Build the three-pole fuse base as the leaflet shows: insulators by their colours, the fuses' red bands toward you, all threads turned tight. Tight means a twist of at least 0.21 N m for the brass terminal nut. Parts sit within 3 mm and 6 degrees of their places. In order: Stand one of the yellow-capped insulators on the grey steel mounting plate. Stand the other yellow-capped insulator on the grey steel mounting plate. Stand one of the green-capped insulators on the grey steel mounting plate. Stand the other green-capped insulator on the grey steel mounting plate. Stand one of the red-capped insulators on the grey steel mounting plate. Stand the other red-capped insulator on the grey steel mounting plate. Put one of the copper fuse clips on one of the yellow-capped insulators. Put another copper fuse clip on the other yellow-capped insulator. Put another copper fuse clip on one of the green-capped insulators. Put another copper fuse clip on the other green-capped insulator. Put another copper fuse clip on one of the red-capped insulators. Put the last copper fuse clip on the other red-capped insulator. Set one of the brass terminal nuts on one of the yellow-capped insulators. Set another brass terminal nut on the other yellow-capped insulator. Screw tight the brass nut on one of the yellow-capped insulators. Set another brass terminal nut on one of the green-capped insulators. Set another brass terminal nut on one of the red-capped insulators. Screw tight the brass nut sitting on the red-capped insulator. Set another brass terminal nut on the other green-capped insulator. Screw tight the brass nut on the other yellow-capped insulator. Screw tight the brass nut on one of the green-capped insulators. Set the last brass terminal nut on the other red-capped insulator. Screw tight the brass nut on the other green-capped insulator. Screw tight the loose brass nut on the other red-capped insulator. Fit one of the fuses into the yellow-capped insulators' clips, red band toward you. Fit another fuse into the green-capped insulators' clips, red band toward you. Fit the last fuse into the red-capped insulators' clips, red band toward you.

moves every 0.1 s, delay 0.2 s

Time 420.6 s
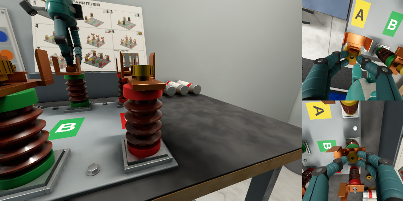C517 R445497337500600499461501592020t500481645i512518646m488518647e516452320 L430496268500600500587500549017t500518645i512483646m488484646e378436214

R500501501500525500500t500506498i500497499m500496498 L499497501500442500500t500504500i500496500
R499501500500548500500t500507497m500495498 L499499501500440501500m500496500
R499501500501558501500t500509497i500496498m500494498 L499500501500441501500t500502500m500497500e502493498
R499500500501559501500t500508498i500497499m500495499 L500500500500441500500t500502500
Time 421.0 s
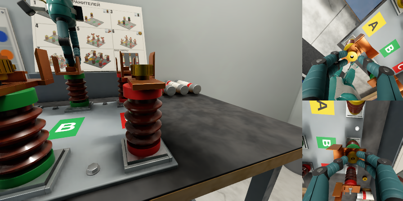C517 R445497337500600499468501595018t500481645i512516646m488517646e516452320 L430495268501600500535500594024t500521645i512480646m488481646e379434213

R499500501500559501500t500508498i500496499m500494499 L500500499500441500500i500499500
R499501501500560500500t500509497i500495499m500493498 L499500500500441501500m500499500e503493499
R499501501500559500500 L499500500500441501500
R499501501501554500500t500507498i500496499m500494499 L500500500500441500500
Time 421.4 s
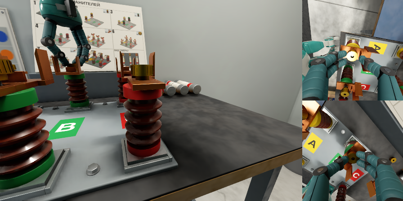C517 R445497337499600500554501584017t500482645i512516646m488517646e517452320 L430495268500600501449500586028t500523645i512478646m488478646e380432212

R499500501501533500500t500502499i500499499m500498499 L499502500500441500500e503493498
R500499501500506500500t500499500i500501500m500501500 L499504500500441500500t500497500i500503500m500504500
R500498500499475500500t500497500i500502500m500502500 L500504499500441500500t500496500m500505500
R500497500499452500500t500496500i500504500m500503500 L500503499499445500500t500496500i500504500
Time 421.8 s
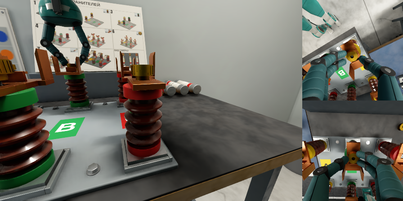C517 R445497337500600500593500538018t500482645i512517646m488518647e516451320 L429495268500600501401500514028t500523645i512478646m488478646e381429211

R500497499500442500500t500496500m500503500 L500501500500467500500t500496500i500504500m500505500
R501498500500441500500i500503500m500503500 L500501500500495500500t500496500e502497500
R501500500500441499500t500498500i500502500 L500500500500525500500t500500501i500499500m500501500e500500500
R501501500500441499500t500504500i500497501m500495500 L500500500500548500500t500497499i500501500m500502499
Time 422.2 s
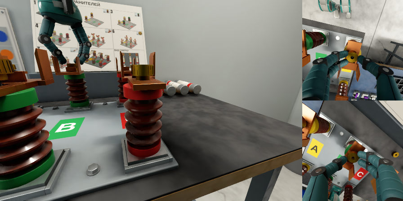C517 R445496337499600500546500589025t500478645i512520646m488521647e516451320 L429496267500600500411500455020t500520645i512482646m488483647e381428211

R500503500499440500500 L500501500500558500500t500493497i500504499m500505498
R500505500499445500500 L500501500500560500500t500493497i500504499m500504498e498505502
R500504500500468500500t500501500i500499500m500499500 L500500501500559499500t500495498i500503499
Rt500504499i500498499m500498499 L501500501500555499500t500495498m500505498
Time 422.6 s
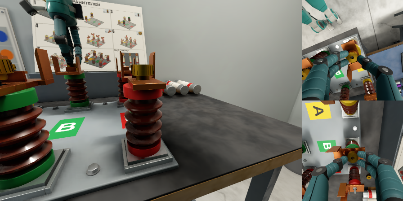C517 R445497337500600499461501592020t500480645i512518647m488518647e516452320 L429496268500600501403499523019t500519645i512482646m488483646e381429212

R500501500500500500500t500506498i500496498m500496498 L500501500500534500500i500503499
Rt500507497i500495498m500494498 L500501500500513500500t500494498i500504499m500505499
Rt500508497i500495498m500493498 Li500505499m500505499
Rt500509497i500495499 Lt500493498m500506499
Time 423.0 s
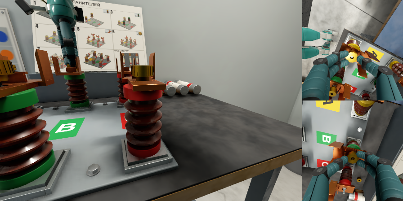C517 R445497337500600499445500584019t500481645i512516646m488517646e517452320 L429496268500600501435500576018t500518645i512483646m488484646e380431212

R499501500500504500500i500494498m500492497 L500501500500504500500t500492497i500506498m500507498
R499501500500525500500t500509497 L500501500500524500500e501499500
R499501500500547500500 L500501500500546500500t500494498i500504499m500505499
R499500500500557500500 L500501500500557500500t500496499i500502499m500503499
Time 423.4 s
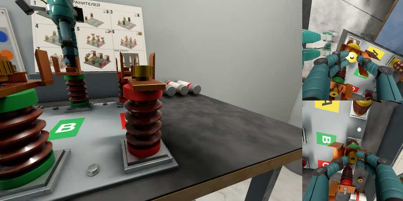C517 R445498337500600499452500588017t500482645i512515646m488517646e516452320 L429496268500600501442500581017t500518645i512483646m488484646e380432212

R499500500501559500500 L500501500500559500500e498505502
R499501501501559500500t500506498i500498499m500495499 L500501500500560499500
R499501501500560501500 L500501500500560499500
R499502501500560501500t500503499i500499500m500497499 L500501500500559500500e499504502
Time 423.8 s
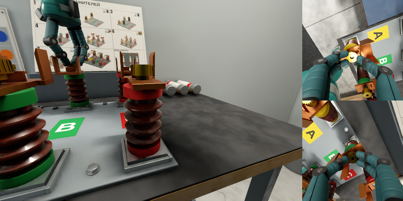C517 R445497337500600500533500594016t500482645i512515645m488516646e516452320 L430496268500600500522500598017t500518645i512483646m488484646e379433213

R499502501500555500500i500499500m500497499 L500501501500555500500t500497499i500502500m500503499
R499502501500532500500t500501500m500499500 L500500501500533500500t500499500i500501500m500501500
R500501500500505500500t500499500i500501500m500501500 L499499501500505500500t500501500i500499500m500499500
R500499500500475500500t500497500i500502500m500501500 L499498501500474500500t500503500i500498500m500498500
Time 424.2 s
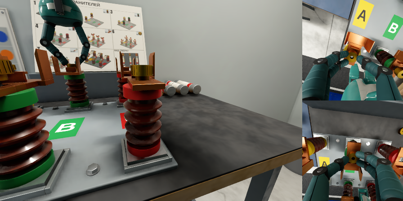C517 R445497337499600500592501540015t500483644i512515645m488516646e516452320 L430496268500600500586500551017t500518645i512483646m488484646e378435214

R500497500500452499500t500496500i500504500m500503500 L499496501500452500500t500504500i500496500m500497500e502493497
R500497500500442499500 L500496501500443500500i500497500m500497500e503491497
R500499499499441500500i500503500m500503500 L500498500500441501500m500496500e503492498
R501500500499441500500t500498500i500503500m500503500 L499500500500441501500t500502500i500498500
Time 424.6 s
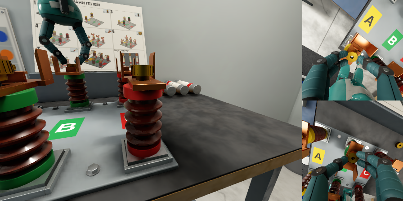C517 R445496337500600500565500576021t500480644i512517645m488518646e516451320 L430495268501600500555500584023t500521645i512480646m488481646e379434213

R501500501500441500500t500502501i500498501m500496500 L499500500500441501500
R501503500500441499500m500496500 L499500500500441500500e503493498
R501506500500445499500t500503501 L500500500500440500500
R500504500500467500500i500499500m500500501 L500500500500440501500
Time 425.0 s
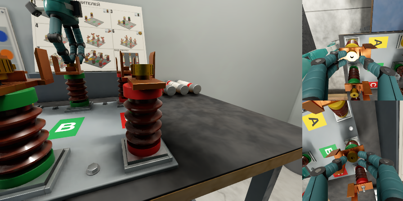C517 R445496337500600500482500598023t500479645i512519646m488519646e516451320 L429495268500600500470500595028t500523645i512478646m488478646e380432212

R500502501500495500500t500503499i500498500m500498500 L500501499500441501500
R499501500500525500500t500506498i500496499m500496499 L500502499500441500500e503494498
R499501500500548500500t500507497m500494498 L499504500500441500500t500497500i500503500m500504500
R499500500500558501500t500509497i500495498m500493498 L500504500500441501500t500496500i500504500m500505500
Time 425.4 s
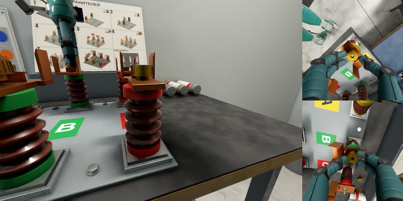C517 R445498337500600500451500587020t500480646i512517646m488518647e516452320 L429495268500600500407500536028t500523645i512478646m488478646e380429212

R499500500501559501500t500507498i500496499m500494498 L500503499500445501500e503494500
R499500501501559500500 L500501500500468500500t500496500i500504500m500505500
R499500501500560500500t500508498i500495499m500494498 L500500500500495499500t500501500i500504500
R499500501500559501500t500509497i500495498m500493498 L500501500500525499500t500498499i500501500m500501499
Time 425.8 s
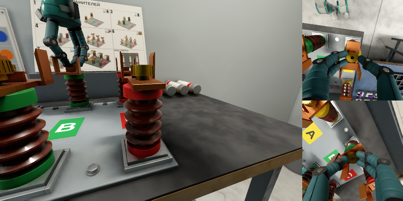C517 R445498337500600500533500594018t500481645i512516646m488517646e517452320 L429496267499600500410499457022t500520645i512481646m488482647e382427211

R499500501501555501500t500507497i500496498m500494498 L500501500500548500500t500494498i500502499m500504498
R499500500500533500500t500502499i500498499m500498499 L499501501500558500500t500490497i500504498m500505498e498505502
R500499500500505500500t500499500i500501500m500501500 L499501501500559500500i500506498
R500497500500475500500t500497500i500502500m500502500 L500500501500559499500t500492498i500506498m500505499
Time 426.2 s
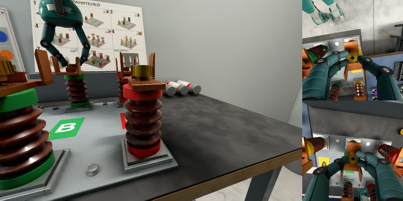C517 R445498337500600500592500540018t500482645i512516646m488517647e516452320 L429496267500600500400500501018t500519645i512483646m488484646e381428211

R500495500500452500500t500496500i500503500m500503500 L501501500500559499500t500498500i500503500m500502500e498506501
R500496499500443499500t500496500i500504500m500503500 L501501500500559500500
R501499500500442499500i500504500m500503500 L501501500500559500500
R500500500499440500500 L500502500500560500500e498505502
